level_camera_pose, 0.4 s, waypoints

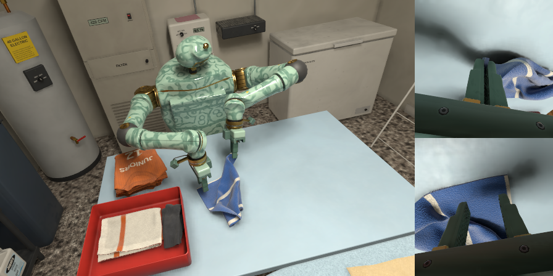R -109 731 685, 1 100 -3, -41 3 91, 39. L 23 698 804, -9 96 -28, 32 -24 -92, 3. Base. Camera 1584, -7 60 80, 99 12 0
R473683421501600497459503591039 L506675451491596472532476408003 B500500500

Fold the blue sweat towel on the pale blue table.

R473687423501600499459501591039 L506675451490596472532477408000
